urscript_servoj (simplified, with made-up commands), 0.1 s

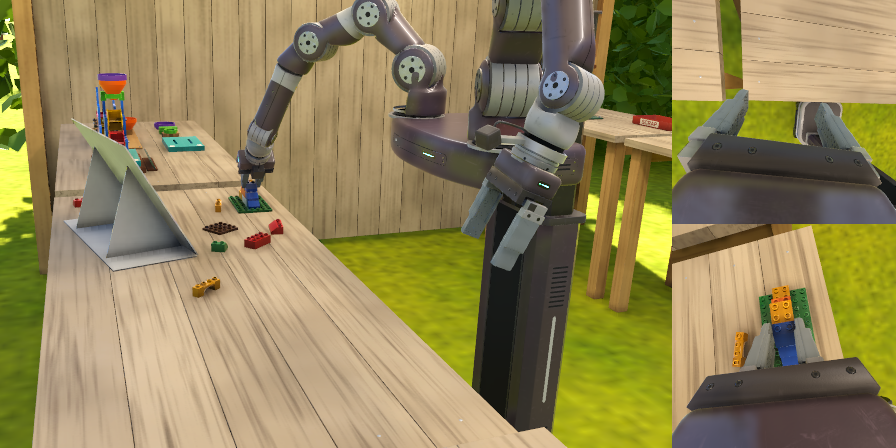R joints 42 44 58 52 80 -30 141, 364 -610 74, 0 -67 -74, -100 0 0, 30. L joints 71 25 14 112 41 37 70, 261 496 244, 37 -13 -92, -10 -99 10, 94. Torso joints 759. Base. Camera 753 1294 543, -31 -91 -29, -95 31 3
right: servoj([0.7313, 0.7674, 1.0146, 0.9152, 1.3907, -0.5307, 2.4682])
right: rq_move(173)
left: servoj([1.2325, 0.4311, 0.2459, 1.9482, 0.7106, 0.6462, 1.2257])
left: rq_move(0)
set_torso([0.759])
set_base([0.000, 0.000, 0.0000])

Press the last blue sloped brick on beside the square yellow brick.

right: servoj([0.7336, 0.7851, 1.0142, 0.9013, 1.3850, -0.5291, 2.4736])
right: rq_move(255)
left: servoj([1.2314, 0.4296, 0.2459, 1.9496, 0.7107, 0.6455, 1.2265])
